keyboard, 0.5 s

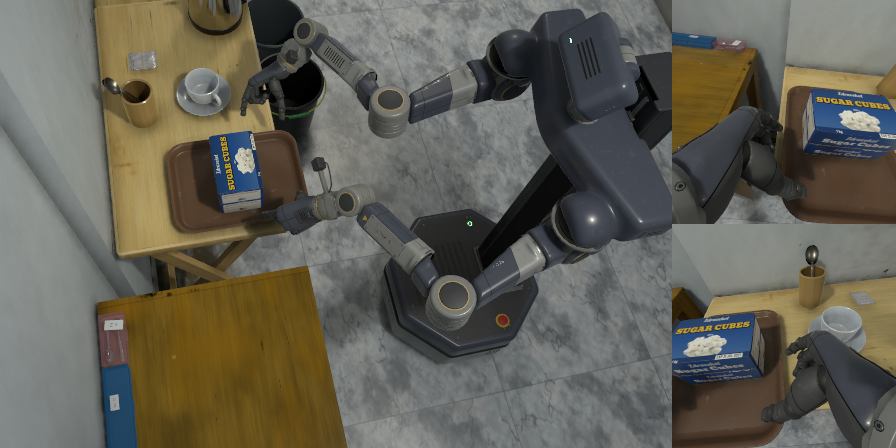R -61 1384 947, 0 78 -63, -98 12 14, 59, tips 15 -4 124, 15 98 125, 6 43 74, -10 40 66, -21 39 60. L -2 1384 687, -27 78 57, 83 -11 55, 59, tips 15 4 124, 15 -97 125, 6 -44 74, -10 -40 66, -21 -39 59. Camera 1487, 8 90 42, 100 -9 0

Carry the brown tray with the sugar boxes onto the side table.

R> f22 x1 L> f22 s1
